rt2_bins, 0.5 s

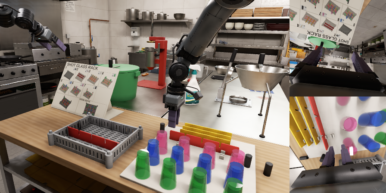R 300 -389 970, 1 1 -100, -100 9 0, 24. L 423 309 1216, 77 0 -64, 0 100 0, 94. Base. Camera -406 -550 1307, 88 36 -31, 38 -92 3

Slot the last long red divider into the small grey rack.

0 157 46 128 126 127 128 190 128 128 128 128 128 128 0 128 128 128
